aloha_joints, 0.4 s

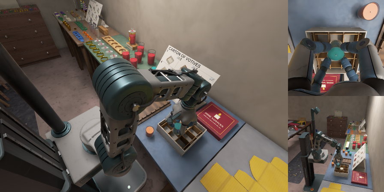R joints 87 -77 3 117 0 60 -52, 377 -224 139, 0 0 -100, 75 66 0, 39, tips 0 -27 157, 28 0 156, 0 31 157, -31 0 157. Torso joints 541. Base. Camera 18 -337 694, 48 49 -73, 74 -67 4
[1.521, -1.340, 0.048, 2.049, 0.008, 1.043, -0.912, 0.25, 0.000, -0.027, 0.157, 0.028, 0.000, 0.156, 0.000, 0.031, 0.157, -0.031, 0.000, 0.157, 0.541, 0.000, 0.000, 0.000]

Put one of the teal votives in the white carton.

[1.527, -1.344, 0.064, 2.084, 0.005, 0.991, -0.913, 0.15, 0.000, -0.017, 0.152, 0.011, 0.000, 0.149, 0.000, 0.013, 0.150, -0.013, 0.000, 0.150, 0.541, 0.000, 0.000, 0.000]
